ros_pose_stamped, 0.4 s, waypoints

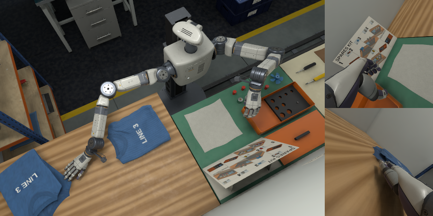R 322 -921 766, 9 -36 -93, 24 -90 37, 29, tips 56 104 74, 27 142 99, 4 153 102, -18 145 98, -40 122 85. L 531 67 988, 1 0 -100, -81 59 -1, 60, tips 15 -9 124, 21 -84 126, 4 -84 125, -12 -84 122, -27 -87 110. Base. Camera 808 -565 2201, -39 17 -91, 48 87 -4
right_pose: {position: {x: 0.3217, y: -0.9209, z: 0.7664}, orientation: {x: 0.973, y: 0.129, z: 0.024, w: 0.188}}
right_gripper: {position: 0.0289}
right_thumb: {thumb_x: 0.0557, thumb_y: 0.1036, thumb_z: 0.0740}
right_index: {index_x: 0.0269, index_y: 0.1417, index_z: 0.0985}
right_middle: {middle_x: 0.0037, middle_y: 0.1534, middle_z: 0.1019}
right_ring: {ring_x: -0.0175, ring_y: 0.1447, ring_z: 0.0978}
right_little: {little_x: -0.0398, little_y: 0.1225, little_z: 0.0852}
left_pose: {position: {x: 0.5314, y: 0.0669, z: 0.9876}, orientation: {x: -0.452, y: 0.892, z: -0.003, w: 0.003}}
left_gripper: {position: 0.0597}
left_thumb: {thumb_x: 0.0146, thumb_y: -0.0093, thumb_z: 0.1242}
left_index: {index_x: 0.0211, index_y: -0.0840, index_z: 0.1255}
left_middle: {middle_x: 0.0037, middle_y: -0.0840, middle_z: 0.1249}
left_ring: {ring_x: -0.0122, ring_y: -0.0843, ring_z: 0.1217}
left_little: {little_x: -0.0275, little_y: -0.0866, little_z: 0.1095}
base: {forward: 0.0000, left: 0.0000, turn_left: 0.000}

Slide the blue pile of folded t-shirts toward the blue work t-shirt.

right_pose: {position: {x: 0.3289, y: -0.8867, z: 0.7548}, orientation: {x: 0.979, y: 0.138, z: 0.016, w: 0.151}}
right_gripper: {position: 0.0143}
right_thumb: {thumb_x: 0.0557, thumb_y: 0.1037, thumb_z: 0.0739}
right_index: {index_x: 0.0289, index_y: 0.1387, index_z: 0.1020}
right_middle: {middle_x: 0.0059, middle_y: 0.1265, middle_z: 0.1232}
right_ring: {ring_x: -0.0176, ring_y: 0.1447, ring_z: 0.0979}
right_little: {little_x: -0.0402, little_y: 0.1225, little_z: 0.0859}
left_pose: {position: {x: 0.5327, y: 0.0649, z: 0.9871}, orientation: {x: -0.452, y: 0.892, z: -0.002, w: 0.003}}
left_gripper: {position: 0.0600}
left_thumb: {thumb_x: 0.0147, thumb_y: -0.0091, thumb_z: 0.1242}
left_index: {index_x: 0.0211, index_y: -0.0842, index_z: 0.1255}
left_middle: {middle_x: 0.0038, middle_y: -0.0842, middle_z: 0.1249}
left_ring: {ring_x: -0.0121, ring_y: -0.0845, ring_z: 0.1217}
